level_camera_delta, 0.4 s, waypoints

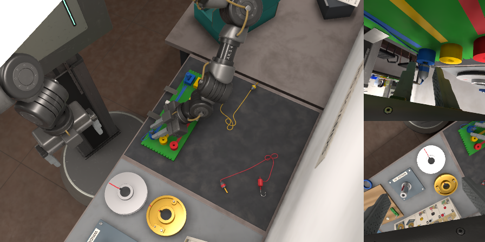R -281 772 322, 0 100 0, 75 0 66, 110. L -142 1117 512, -76 64 -14, 18 0 -98, 27. Base. Camera 1166, -4 90 44, 100 5 0

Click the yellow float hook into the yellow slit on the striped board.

R500500500 L549457523513495496500 B500500500
